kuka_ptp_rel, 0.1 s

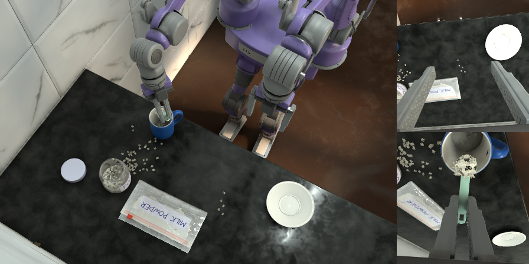R joints 4 18 106 19 76 -63, 552 -143 165, 20 30 -94, -83 56 0, 11. L joints -4 19 67 0 86 4, 511 142 356, 0 0 -100, 0 100 0, 80. Torso joints 329. Camera 1043 224 1346, -38 -20 -90, -49 87 1

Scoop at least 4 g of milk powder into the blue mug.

R: PTP_REL {A1 0.54, A2 -0.37, A3 0.55, A4 1.24, A5 -0.47, A6 -0.85}
R: GRIP(0.0)
